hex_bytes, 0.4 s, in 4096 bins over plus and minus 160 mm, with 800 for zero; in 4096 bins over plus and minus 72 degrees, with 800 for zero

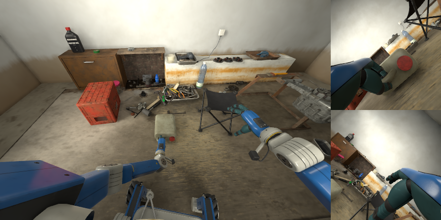R 308 402 339, -12 79 60, -15 -61 77, 96, tips 15 -12 123, 21 106 124, 4 106 125. L -23 806 475, -1 77 64, 2 64 -77, 4, tips 15 -41 124, 21 -59 125, 4 -62 125. Base. Head 9 44. Camera 857, 0 70 71, 100 0 0

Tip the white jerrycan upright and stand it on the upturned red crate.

8008008008008008000008008008008008008008008008007F44D351B7C580280AFFF800800800800800800800800800800800800800800
